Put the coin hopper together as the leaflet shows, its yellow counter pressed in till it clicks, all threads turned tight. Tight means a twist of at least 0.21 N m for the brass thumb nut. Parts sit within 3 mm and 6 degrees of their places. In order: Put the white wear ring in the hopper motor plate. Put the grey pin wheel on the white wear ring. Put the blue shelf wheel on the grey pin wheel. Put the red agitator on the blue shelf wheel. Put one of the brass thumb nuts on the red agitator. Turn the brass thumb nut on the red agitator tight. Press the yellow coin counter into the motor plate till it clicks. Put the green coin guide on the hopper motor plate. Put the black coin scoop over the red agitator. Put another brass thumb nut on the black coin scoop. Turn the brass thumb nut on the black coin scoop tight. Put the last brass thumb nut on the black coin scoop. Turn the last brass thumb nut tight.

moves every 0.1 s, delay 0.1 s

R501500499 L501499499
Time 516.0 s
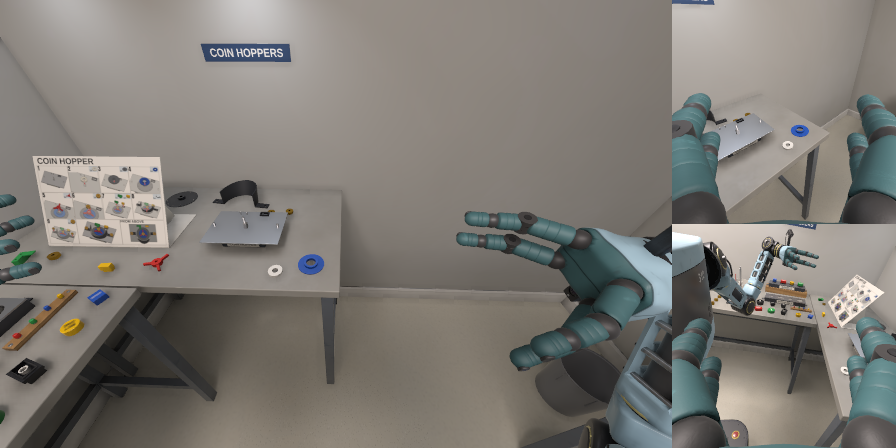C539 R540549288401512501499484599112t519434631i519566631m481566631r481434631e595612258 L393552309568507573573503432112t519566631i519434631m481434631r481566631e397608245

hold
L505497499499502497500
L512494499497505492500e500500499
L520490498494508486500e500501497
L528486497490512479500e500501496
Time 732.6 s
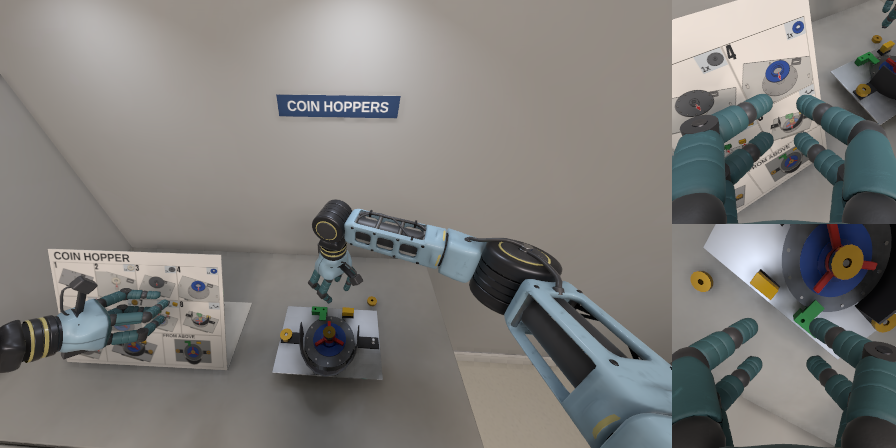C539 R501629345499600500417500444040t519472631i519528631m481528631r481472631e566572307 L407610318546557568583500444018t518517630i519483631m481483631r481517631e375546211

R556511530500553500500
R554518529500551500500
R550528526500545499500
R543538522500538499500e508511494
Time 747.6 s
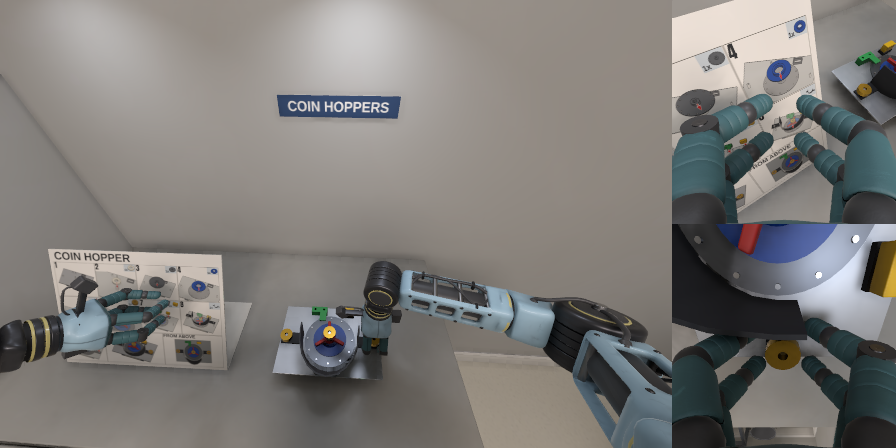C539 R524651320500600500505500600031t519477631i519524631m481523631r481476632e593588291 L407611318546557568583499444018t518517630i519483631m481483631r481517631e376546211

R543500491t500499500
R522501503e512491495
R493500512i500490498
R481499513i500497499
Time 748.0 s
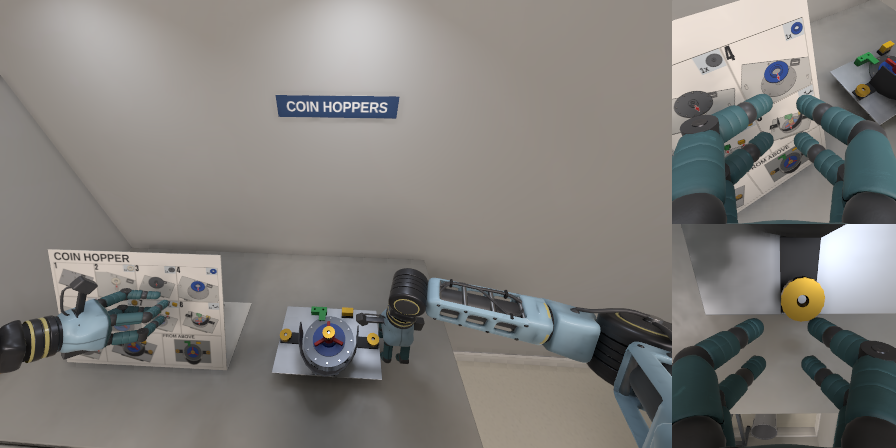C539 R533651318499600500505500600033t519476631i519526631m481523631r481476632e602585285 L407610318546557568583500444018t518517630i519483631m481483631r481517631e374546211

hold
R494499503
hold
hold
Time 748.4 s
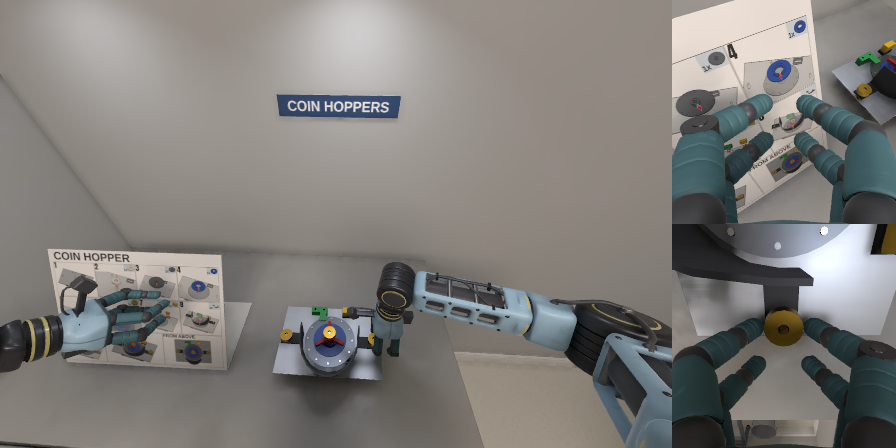C539 R529650321500600500505500600031t519476631i519524631m481523631r481476632e598586288 L407611318546557568583500444018t518517630i519483631m481483631r481517631e376546211

hold
R500500489
R502500481
R516500483
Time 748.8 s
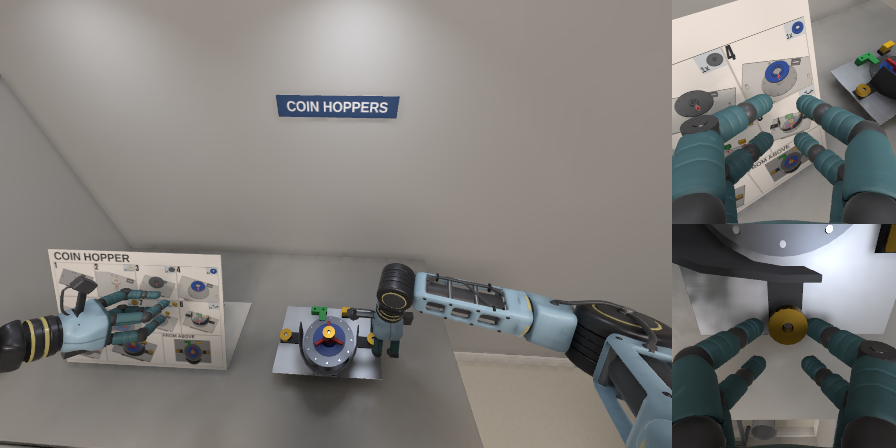C539 R528650319499600500506500600034t519476631i519526631m481523631r481476632e598586289 L407610318546557568583500444018t518517630i519483631m481483631r481517631e375546211

R528500494
R522500510i500490499
R505500524500500499500i500492499
R479500527i500498500
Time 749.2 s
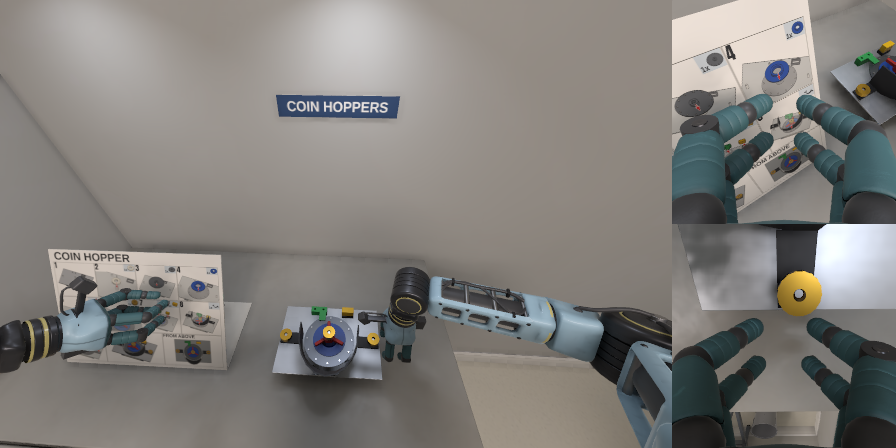C539 R535650319499600500506500600032t519476631i519525631m481523631r481476632e603584285 L407610318546557568583500444018t518517630i519483631m481483631r481517631e375546212

R461500521
R460499503
R470498488
R497500475t500509499
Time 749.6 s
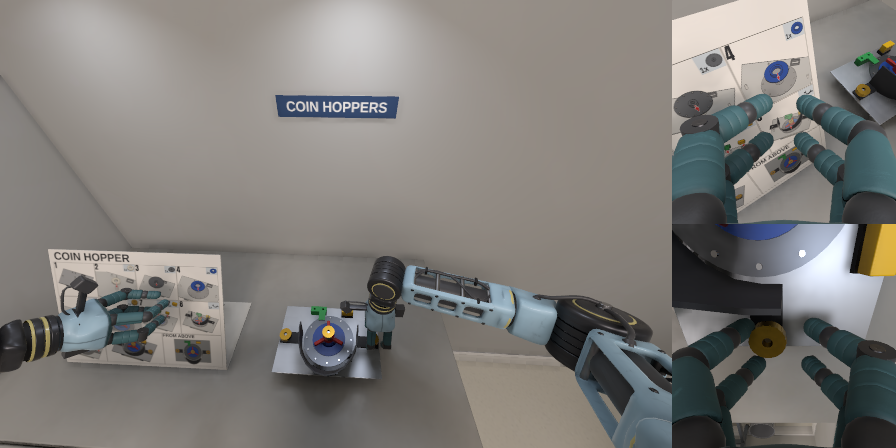C539 R524650324500600500505500600035t519472632i519523631m481523631r481476632e593587292 L407610318546557568583500444018t518517630i519483631m481483631r481517631e375546212

R522500470t500503500r500500499e527493484
R540500479t500501500
R544500493t500499500
R530501510i500490498
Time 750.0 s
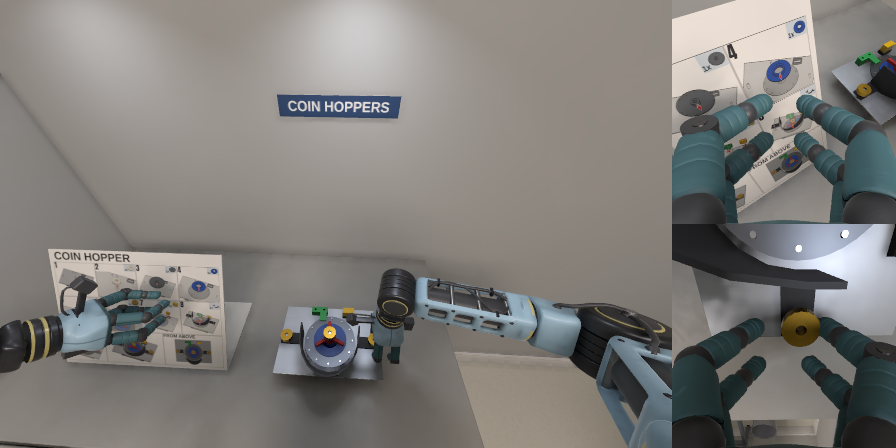C539 R530650317500600501506499600040t519477631i519533632m481523631r481476631e599586287 L408610317546557568583500444018t518517630i519483631m481483631r481517631e375546211

R506500524i500491498
R478499528i500497499
R460499521
R460499503
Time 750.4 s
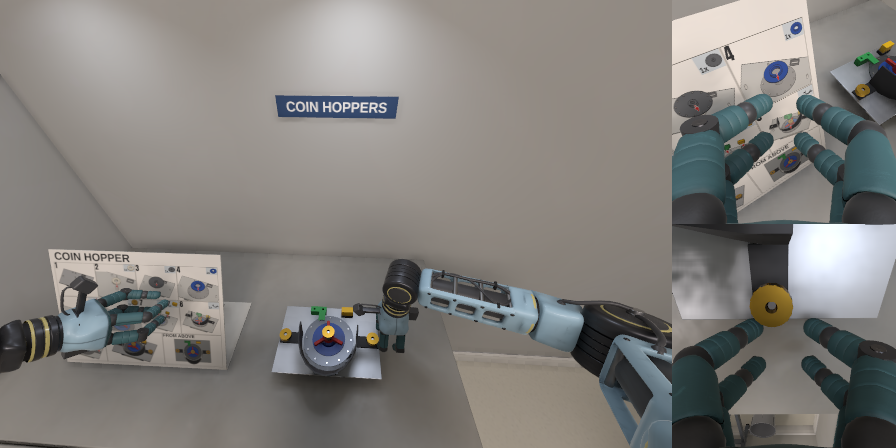C539 R531651324500600499506501600034t518473631i519523630m481523631r481476631e599585288 L407610318546557568583500444018t518517630i519483631m481483631r481517631e375546212

R470498488
R497500475t501509498
R522500470t500503499
R540500479
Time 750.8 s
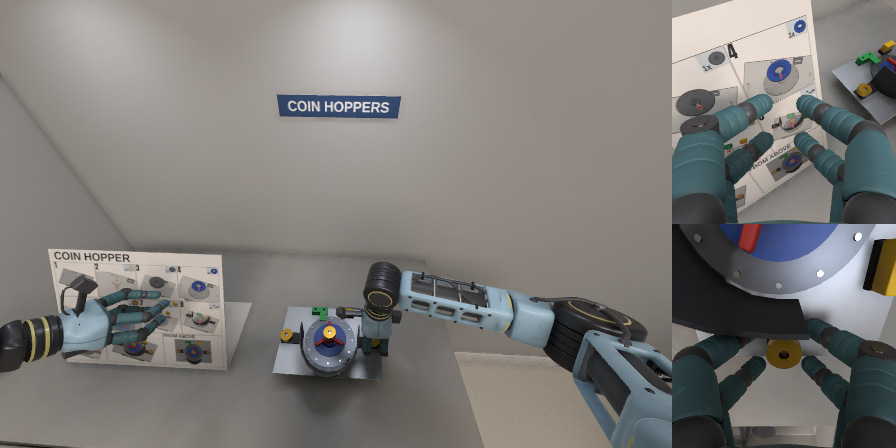C539 R524651320501600500506500600031t519476631i519523630m481523631r481476631e593588291 L408611318546557568583499444018t518517630i519483631m481483631r481517631e376546211

R544500493t500499500e533485480
R530500510t500499501i500490499e515489493
R506499524i500491499e494496508
R478499528i500497500
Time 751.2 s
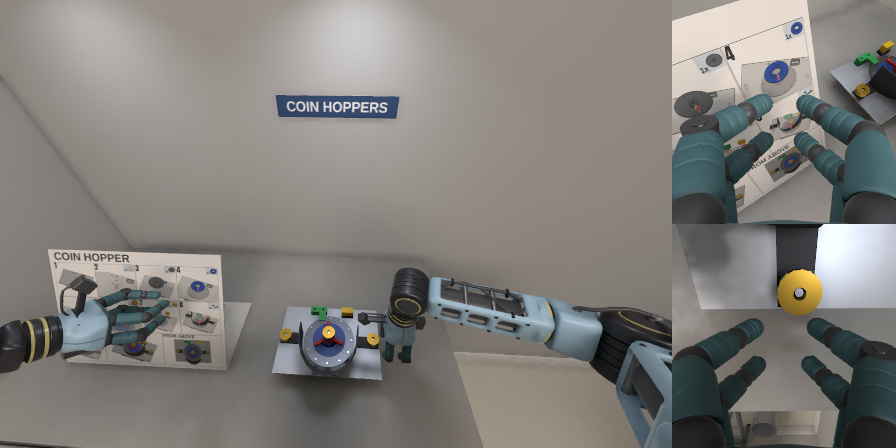C539 R535651319500600501506499600033t519476631i519525631m481523631r481476631e602584285 L407610318546557568583500444018t518517630i519483631m481483631r481517631e374546212

R460500521i500499500
R460500503i500501500
R470499488
R497499475t501509498
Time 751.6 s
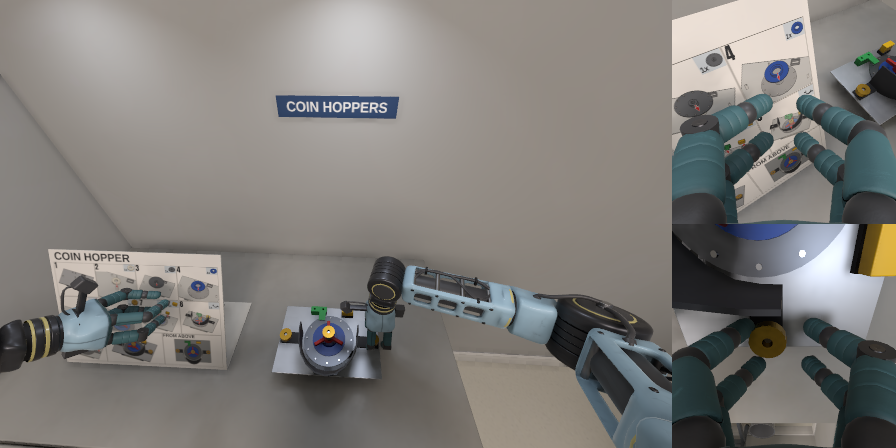C539 R524651324500600500505500600035t518472632i519523631m481523631r481476631e593587292 L407610318546557568583500444018t518517630i519483631m481483631r481517631e375546212

R522500470t500503499
R540500479t500501500
R544500493t500499500
R529500510i500490499
